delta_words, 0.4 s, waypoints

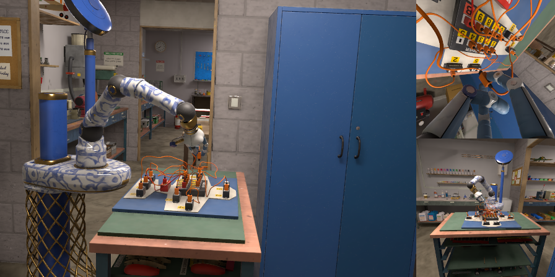R -27 335 1712, 21 76 61, 8 -64 77, 23, tips 0 29 103, 12 4 148, -16 3 151. Base. Camera 555, 1 15 99, 100 -4 0

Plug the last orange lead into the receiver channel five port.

R left 3 down 88 near 6 tipaway 2 cw 4 tipleft 5 close 14t500500501i490498496m511499496 B500500500
